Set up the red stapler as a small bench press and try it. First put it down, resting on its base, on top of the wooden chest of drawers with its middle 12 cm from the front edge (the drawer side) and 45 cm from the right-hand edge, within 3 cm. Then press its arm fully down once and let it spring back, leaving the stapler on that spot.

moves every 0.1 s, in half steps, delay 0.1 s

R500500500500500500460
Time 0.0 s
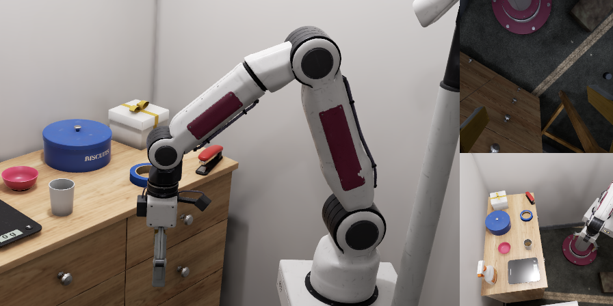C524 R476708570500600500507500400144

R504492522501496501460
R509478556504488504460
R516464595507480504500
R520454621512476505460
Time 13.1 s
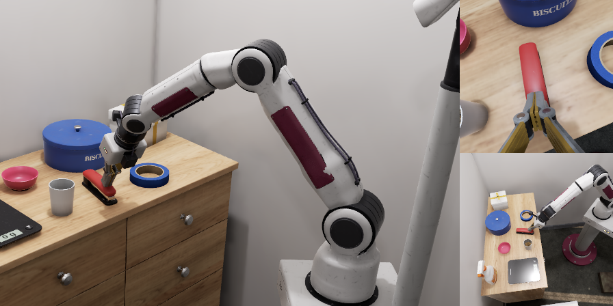C524 R434710667469586541580500560000

hold
hold
hold
hold
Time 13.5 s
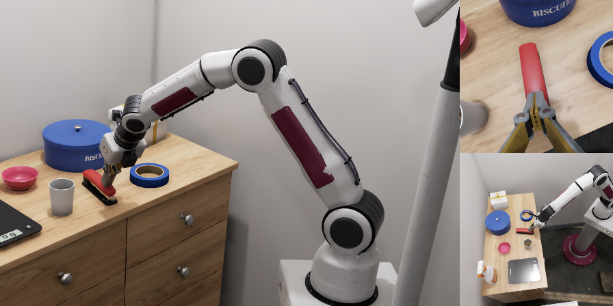C524 R434709667470586541580500560000

hold
R499486501
R500468500501500501540
R503440500501500501540
R507422495500500500540
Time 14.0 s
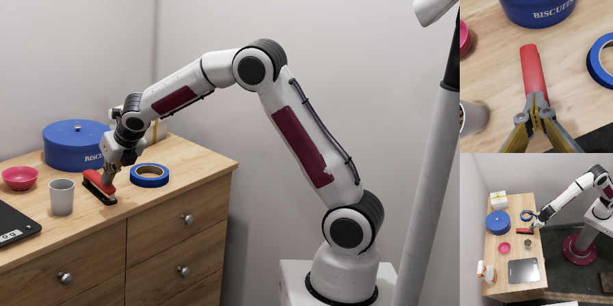C524 R434707667470586541580500560000

R523406486500500500540
R543402474500500500540
R563412463500500500535
R573426455
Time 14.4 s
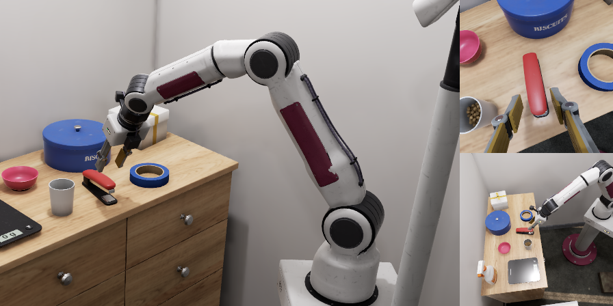C524 R437694666469586541580500560041

R574440457
R565452461
R545468474
hold
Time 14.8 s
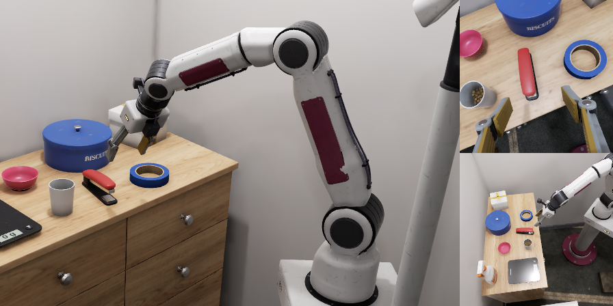C524 R449683659469586541580500560080

hold
hold
hold
hold
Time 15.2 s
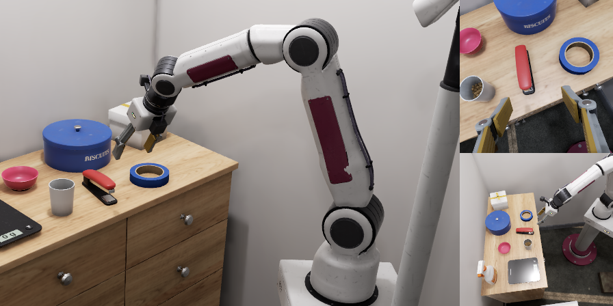C524 R452681657469586541580500560080

hold
hold
hold
hold
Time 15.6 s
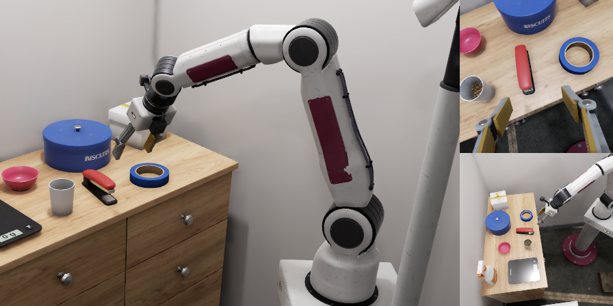C524 R452681657469586541580500560080

hold
hold
hold
hold
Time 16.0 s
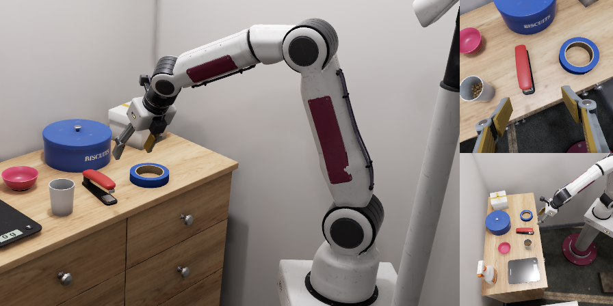C524 R452681657469586541580500560080

done
